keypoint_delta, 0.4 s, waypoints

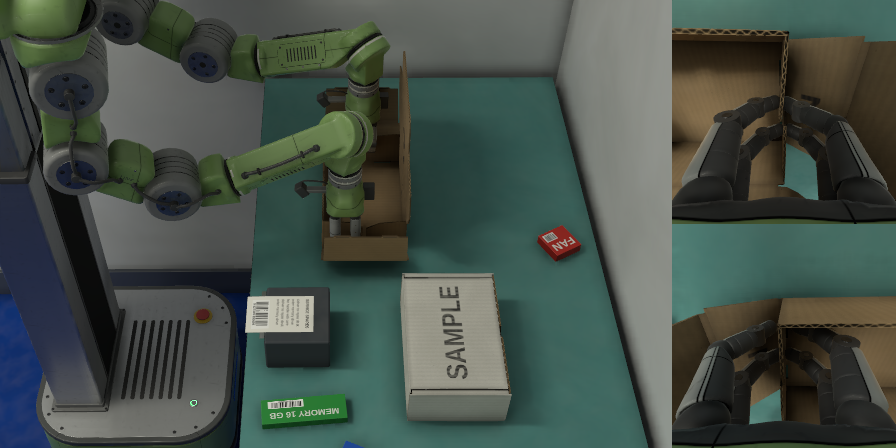R 17 1322 1182, 1 100 -3, 0 3 100, 15, tips 18 -15 146, 18 16 146, -18 7 145, -18 -7 144. L 53 1304 1421, 0 100 3, 1 -3 100, 0, tips 18 3 144, 18 -11 146, -18 -6 145, -18 7 145. Base. Camera 1355, 0 74 68, 100 0 0

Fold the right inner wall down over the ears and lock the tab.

R502488513499498465499500535t501482488i500518487m500536501r500464502 L500501500500501500500501500t500486492i500514494m500516492r500483491 B500500500
